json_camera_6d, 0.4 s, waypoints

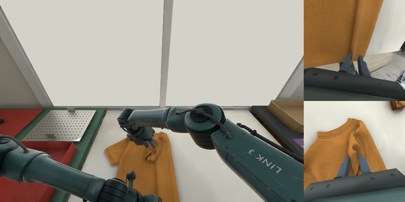R -9 210 637, 41 69 59, 89 -15 -44, 28. L 25 368 414, 57 68 47, 82 -46 -33, 22. Base. Head 0 35. Camera 1357, 0 -82 -57
{"right": {"position": [-0.009, 0.210, 0.637], "rotation": [0.217, -0.706, 0.674, 0.885, -0.149, -0.441], "gripper": 0.028}, "left": {"position": [0.025, 0.368, 0.414], "rotation": [0.006, -0.575, 0.818, 0.825, -0.460, -0.329], "gripper": 0.022}, "base": [0.000, 0.000, 0.000], "head": [-0.001, 0.611]}

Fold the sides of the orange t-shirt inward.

{"right": {"position": [-0.021, 0.194, 0.623], "rotation": [0.219, -0.706, 0.674, 0.884, -0.148, -0.443], "gripper": 0.032}, "left": {"position": [0.000, 0.349, 0.402], "rotation": [0.007, -0.575, 0.818, 0.821, -0.464, -0.332], "gripper": 0.028}, "base": [0.000, 0.000, 0.000], "head": [0.007, 0.609]}
